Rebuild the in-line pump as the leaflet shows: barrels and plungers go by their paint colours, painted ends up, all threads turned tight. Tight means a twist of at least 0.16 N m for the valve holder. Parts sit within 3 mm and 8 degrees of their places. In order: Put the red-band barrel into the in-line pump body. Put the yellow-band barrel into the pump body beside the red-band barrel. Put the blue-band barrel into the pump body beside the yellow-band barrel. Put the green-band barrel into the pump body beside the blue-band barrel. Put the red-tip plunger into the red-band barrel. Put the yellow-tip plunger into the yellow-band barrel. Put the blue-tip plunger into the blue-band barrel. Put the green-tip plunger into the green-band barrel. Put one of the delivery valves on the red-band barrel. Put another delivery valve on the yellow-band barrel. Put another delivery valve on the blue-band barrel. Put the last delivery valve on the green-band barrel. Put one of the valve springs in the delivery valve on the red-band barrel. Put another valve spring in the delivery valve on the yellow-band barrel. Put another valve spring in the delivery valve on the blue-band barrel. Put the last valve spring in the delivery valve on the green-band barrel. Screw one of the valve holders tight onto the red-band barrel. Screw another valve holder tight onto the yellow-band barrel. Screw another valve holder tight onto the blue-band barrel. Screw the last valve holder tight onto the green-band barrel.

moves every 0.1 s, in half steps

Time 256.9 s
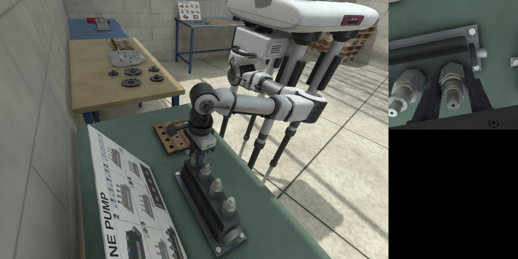C540 R511617350500600499449500586032e596574375

hold
hold
hold
hold
R500500500500482500500
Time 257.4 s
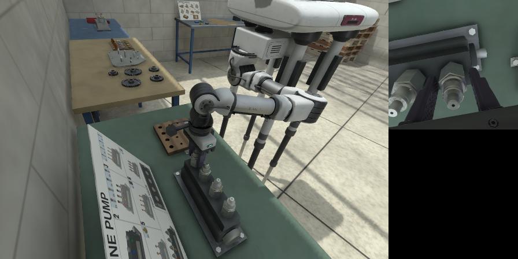C540 R511617350500600499448500585044e596574375

R500500500500442500500
R500500500500408500500
R500500500500394500500
R500500500500392500500
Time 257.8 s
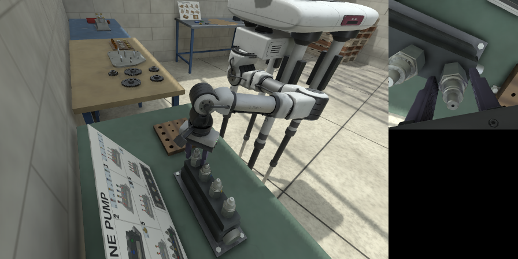C540 R511617350500600499406500534044e596571375

R500500500500394500500
R500500500500394500500
R500500500502392500500
R500500500500392500500e501474506
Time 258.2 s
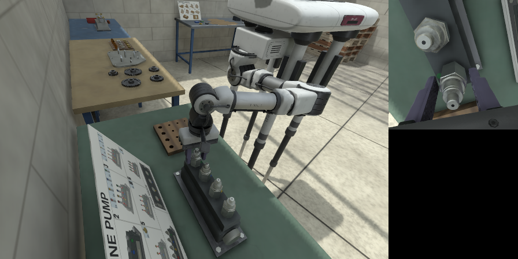C540 R511617350500600500411500455044e596567376

R500500500500394500500
R500500500500394500500
R500500498500394500500
R500500500500394500500
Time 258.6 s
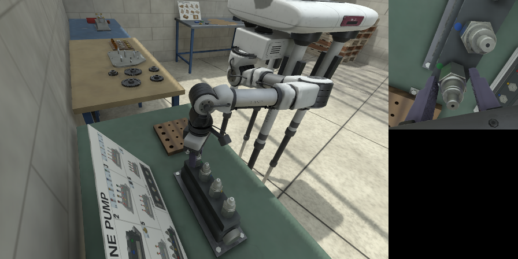C540 R511617350500600500470500405044e596562377

R500500500500392500500
R500500500500392500500
R500500500500394500500
R500500500500394500500
